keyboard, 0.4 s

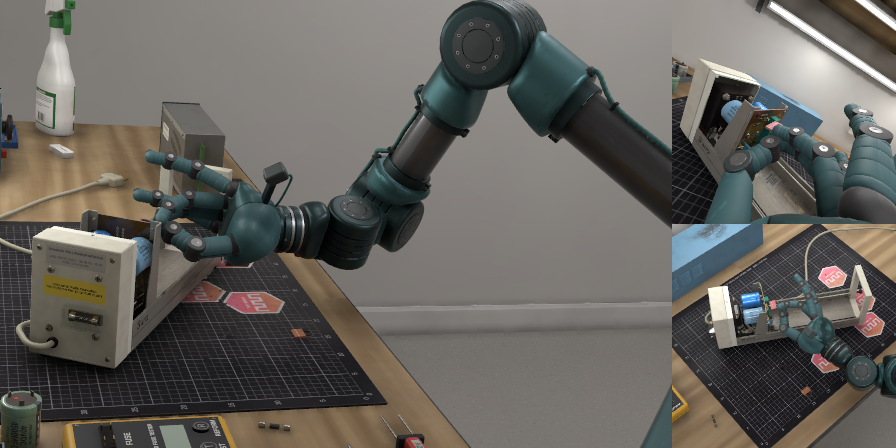R -165 400 1189, -92 -7 -38, -30 -50 81, 0, tips 0 -3 141, 35 76 146, 12 -6 141, -12 2 144, -35 76 146. Camera 521, 3 30 95, 99 -11 0

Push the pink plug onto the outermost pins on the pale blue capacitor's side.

> d1 f1 w1 l4 thumb 0 -9 6 index 0 3 -1 middle 0 7 4 ring 0 8 4 little 0 3 -1
